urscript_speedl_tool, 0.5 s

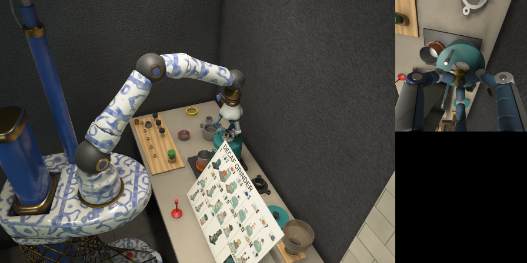R 149 964 1068, 0 100 -1, 100 0 1, 21, tips 0 -20 132, 15 8 132, -16 8 132. Base. Camera 1957, 1 67 74, 100 -2 0

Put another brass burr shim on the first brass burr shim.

speedl(in_tool([-0.001, -0.001, 0.025, 0.00, 0.00, 0.00]), a=5)
rq_move(244)
set_thumb([0.000, 0.000, 0.000])
set_index([0.000, 0.000, 0.000])
set_middle([0.000, 0.000, 0.000])
set_base([0.000, 0.000, 0.000])
